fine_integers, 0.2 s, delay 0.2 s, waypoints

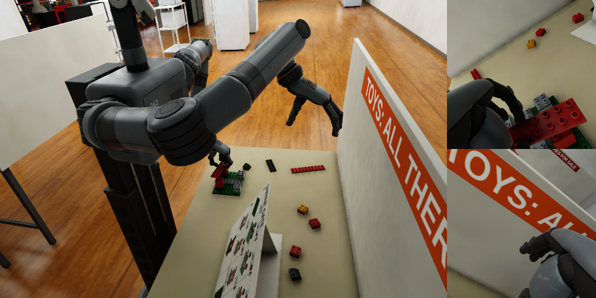R 537 51 1238, 0 0 -100, 100 0 0, 96, tips 17 -13 122, 29 106 123, 6 107 125, -18 107 121. L 146 264 858, -2 -13 -99, -98 -18 4, 14, tips 16 -25 108, 26 -66 109, 6 -44 64, -13 -42 56. Base. Camera 590 -631 1606, -36 76 -55, 92 37 -9
53706,5063,123785,22216,22212,-8,9600,1684,-1270,12193,2906,10595,12350,560,10699,12461,-1797,10678,12108,14596,26381,85836,23221,-19393,1044,1366,1636,-2464,10825,2566,-6576,10945,560,-4385,6378,-1348,-4198,5638,0,0,0

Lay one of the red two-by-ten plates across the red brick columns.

53696,5057,123796,22216,22213,-5,9600,1682,-1267,12195,2905,10594,12350,560,10697,12462,-1797,10676,12109,14467,26900,85122,23252,-19396,1031,15,1752,-3061,10604,2476,-5950,10646,560,-4386,6422,-1323,-4120,5779,-5,3,-2
